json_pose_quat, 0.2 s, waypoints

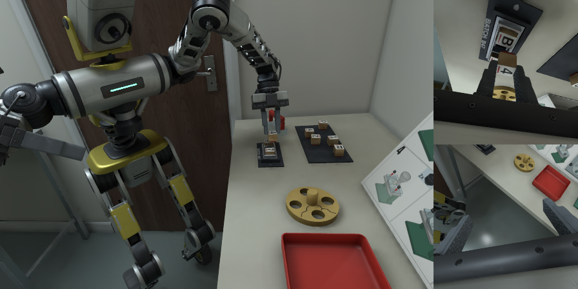R 370 -183 270, 19 77 -61, 93 6 36, 110. L 328 361 85, 33 -25 -91, 60 80 0, 27. Camera 802 -188 452, -72 49 -49, 61 78 -11
{"right": {"position": [0.370, -0.183, 0.270], "rotation": [0.183, -0.556, -0.704, -0.403], "gripper": 0.110}, "left": {"position": [0.328, 0.361, 0.085], "rotation": [0.201, 0.311, 0.926, -0.069], "gripper": 0.027}}

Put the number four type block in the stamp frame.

{"right": {"rotation": [0.183, -0.557, -0.703, -0.403]}, "left": {"position": [0.328, 0.348, 0.080], "rotation": [0.197, 0.365, 0.906, -0.081], "gripper": 0.018}}
